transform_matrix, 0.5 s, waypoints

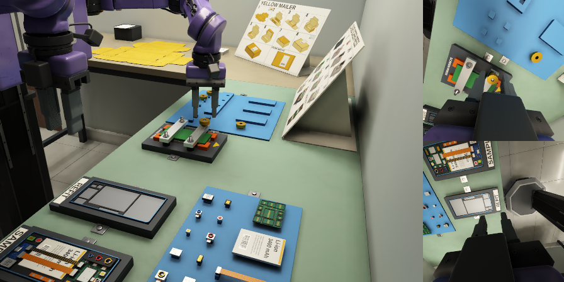R 381 -268 156, 0 0 -100, -100 0 0, 33. L 517 79 70, 0 0 -100, 94 33 0, 37. Base. Camera 785 -702 411, -27 85 -46, 95 32 4
right matrix: 0.001 -1.000 0.001 0.381 -1.000 -0.001 0.000 -0.268 0.000 -0.001 -1.000 0.156; gripper: 0.033
left matrix: -0.334 0.943 0.003 0.517 0.943 0.334 -0.001 0.079 -0.002 0.002 -1.000 0.070; gripper: 0.037
base: 0.000 0.000 0.000

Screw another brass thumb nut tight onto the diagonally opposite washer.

right matrix: 0.001 -1.000 0.001 0.380 -1.000 -0.001 -0.001 -0.268 0.001 -0.001 -1.000 0.157
left matrix: -0.984 0.178 -0.003 0.477 0.178 0.984 0.001 0.186 0.003 0.000 -1.000 0.076
